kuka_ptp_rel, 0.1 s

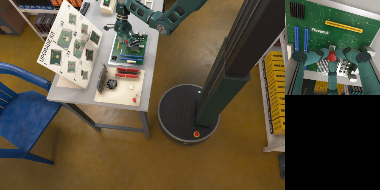R joints 29 22 78 40 -106 85, 469 -137 65, 0 -1 -100, -26 -97 1, 16, tips 0 -17 152, 13 8 151, -14 8 151. Torso joints 823. Base. Camera 158 593 968, 15 -39 -91, -98 -18 -9

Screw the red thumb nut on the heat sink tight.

PTP_REL {A1 -0.16, A2 -2.32, A3 3.37, A4 -1.27, A5 6.56, A6 9.80}
GRIP(0.2)
